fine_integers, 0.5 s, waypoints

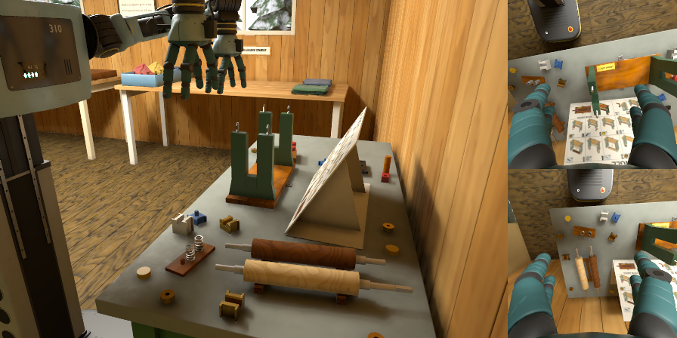R 474 13 381, 0 0 -100, 0 100 0, 112, tips 19 -66 131, 19 66 131, -19 66 131, -19 -66 131. L 423 303 345, 0 0 -100, 13 99 0, 112, tips 19 66 131, 19 -66 131, -19 -66 131, -19 66 131. Base. Camera 821 -627 481, -30 88 -36, 95 32 1
47410,1300,38111,-2,-31397,-33,11170,1859,-6584,13116,1857,6568,13122,-1857,6568,13122,-1857,-6568,13122,42308,30322,34473,-2096,-31332,18,11170,1856,6601,13109,1857,-6611,13104,-1857,-6610,13105,-1857,6598,13110,0,0,0

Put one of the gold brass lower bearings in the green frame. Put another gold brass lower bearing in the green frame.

48341,-2309,33234,3207,-31232,-45,9188,1859,-5384,13116,1857,5368,13122,-1857,5368,13122,-1857,-5368,13122,42259,30326,34471,-2100,-31332,19,11170,1856,6610,13104,1857,-6615,13100,-1857,-6615,13100,-1857,6612,13102,0,0,0
